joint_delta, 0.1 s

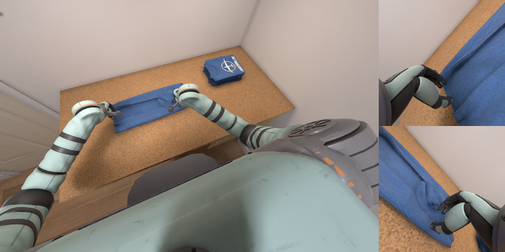R joints 21 21 -30 111 32 -98 71, 466 -134 851, 5 0 -100, 100 0 5, 30, tips 12 18 104, 18 61 105, 3 61 105. L joints 31 34 -35 99 40 -86 73, 523 190 838, 3 1 -100, -100 -4 -3, 31, tips 12 -18 104, 18 -61 105, 3 -61 105. Torso joints 290. Base. Camera 92 -25 1396, 38 -19 -91, -38 -92 3

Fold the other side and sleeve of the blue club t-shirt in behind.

R507494516516538457495501t500500500i500499500m500499500 L495506511531522463511500t500500500i500500500m500501500 B500500500
